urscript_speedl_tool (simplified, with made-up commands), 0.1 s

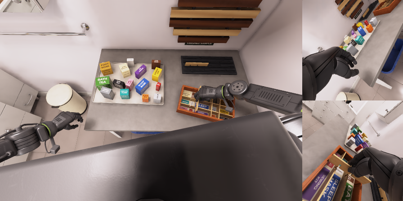R 254 642 290, -11 99 8, -95 -13 30, 0, tips 12 34 103, 20 44 106, 5 45 105, -8 35 47, -18 35 43. L -332 587 149, 4 99 9, -44 10 -89, 12, tips 13 -26 105, 20 -52 105, 6 -51 105, -9 -34 56, -18 -33 50. Base. Head -12 66. Camera 728, 0 91 41, 100 0 0

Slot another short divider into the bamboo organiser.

right: speedl(in_tool([0.002, -0.001, 0.019, 0.00, -0.02, 0.05]), a=5)
right: rq_move(255)
right: set_thumb([0.000, 0.000, 0.000])
right: set_index([0.000, 0.000, 0.000])
right: set_middle([0.000, 0.000, 0.000])
right: set_ring([0.000, 0.000, 0.000])
right: set_little([0.000, 0.000, 0.000])
left: speedl(in_tool([0.000, 0.000, 0.000, 0.00, 0.00, 0.00]), a=5)
left: rq_move(217)
left: set_thumb([0.000, 0.000, 0.000])
left: set_index([0.000, 0.000, 0.000])
left: set_middle([0.000, 0.000, 0.000])
left: set_ring([0.000, 0.000, 0.000])
left: set_little([0.000, 0.000, 0.000])
set_base([0.000, 0.000, 0.00])
set_head([0.00, 0.00])
